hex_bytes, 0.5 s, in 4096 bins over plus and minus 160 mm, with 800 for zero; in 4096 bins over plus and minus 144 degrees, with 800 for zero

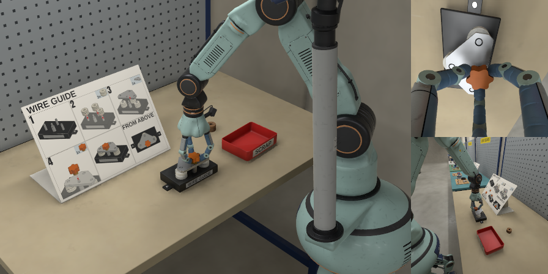R -40 958 1418, 0 100 0, 36 0 -93, 29, tips 0 -22 147, 19 11 146, -20 12 147. Base. Camera 1046, 0 53 85, 100 1 0

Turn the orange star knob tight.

7FB8027FC80080187EEEF8008FC77C6E075573D927756742800800800
